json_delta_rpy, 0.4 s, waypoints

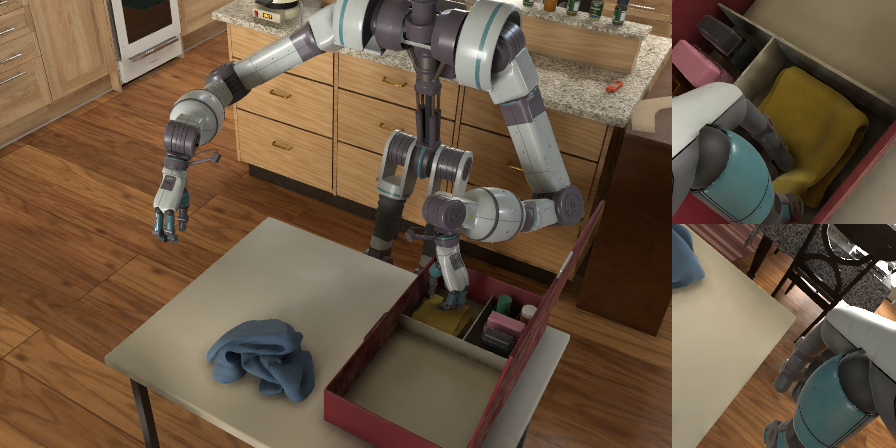R 695 -377 150, -1 0 -100, 99 17 -1, 32, tips 22 32 154, 30 84 154, 6 85 154. L 448 289 43, -12 -32 -94, -33 -88 34, 26, tips 21 -35 153, 29 -83 154, 6 -81 154. Base. Camera 1818 787 1360, -69 -41 -60, -52 86 1

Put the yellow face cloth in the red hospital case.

{"right": {"position": {"x": 0.1, "y": 0.2, "z": 0.1}, "thumb": {"thumb_x": 0.0, "thumb_y": 0.1, "thumb_z": 0.0}, "index": {"index_x": 0.0, "index_y": 0.1, "index_z": 0.0}, "middle": {"middle_x": -0.1, "middle_y": -0.1, "middle_z": -0.6}}, "left": {"position": {"x": 1.1, "y": 2.4, "z": 9.0}, "rotation": {"roll": 1.1, "pitch": -0.3, "yaw": -0.5}, "thumb": {"thumb_x": 0.0, "thumb_y": 0.6, "thumb_z": -0.3}, "index": {"index_x": 0.6, "index_y": -0.8, "index_z": 1.3}, "middle": {"middle_x": -0.1, "middle_y": -1.3, "middle_z": 0.0}}, "base": {"forward": -0.1, "left": 0.1, "turn_left": 0.0}}
